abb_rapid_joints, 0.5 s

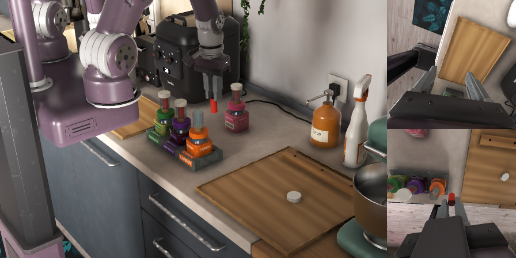R joints -14 34 13 108 -2 24 1, 427 -97 242, 1 -1 -100, 27 -96 2, 19. L joints 36 29 34 104 0 13 -116, 323 380 179, -1 -1 -100, 99 16 -1, 69. Torso joints 961. Base. Camera -495 -1311 914, 51 73 -46, 81 -59 -5
T_ROB_R: MoveAbsJ [-14.4,34.1,13.4,107.8,-2.0,24.1,0.5], vmax, fine, tool0;
T_ROB_R: g_MoveTo 18.6;
T_ROB_L: MoveAbsJ [36.0,29.5,34.4,104.1,-0.3,12.7,-116.5], vmax, fine, tool0;
T_ROB_L: g_MoveTo 69.1;
Set_torso [961.0];
Set_base [0.0,0.0,0.0];

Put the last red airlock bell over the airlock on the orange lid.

T_ROB_R: MoveAbsJ [-23.4,35.3,14.1,106.7,-1.5,23.3,1.6], vmax, fine, tool0;
T_ROB_R: g_MoveTo 15.7;
T_ROB_L: MoveAbsJ [35.9,29.4,34.4,104.2,-0.3,12.7,-116.4], vmax, fine, tool0;
Set_base [0.1,0.0,0.0];
